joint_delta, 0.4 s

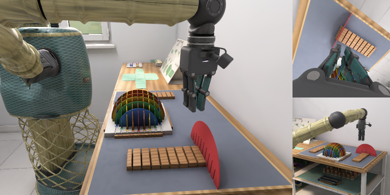R joints 130 50 52 85 -65 -88 85, 802 -424 170, -1 1 -100, -86 -51 1, 13. Torso joints 467. Camera 781 -880 364, -22 90 -38, 97 24 -1

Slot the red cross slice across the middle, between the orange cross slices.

R475475478430507522583500 T499
